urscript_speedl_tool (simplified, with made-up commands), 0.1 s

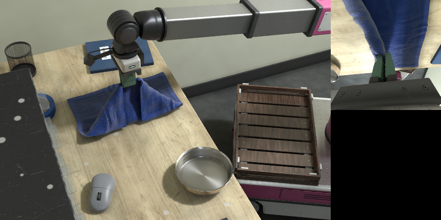R -114 979 1126, 0 100 0, -40 0 92, 4. Camera 1905, -1 70 72, 100 1 0

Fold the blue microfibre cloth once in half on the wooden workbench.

speedl(in_tool([0.001, 0.153, 0.112, 0.00, 0.00, 0.00]), a=5)
rq_move(251)
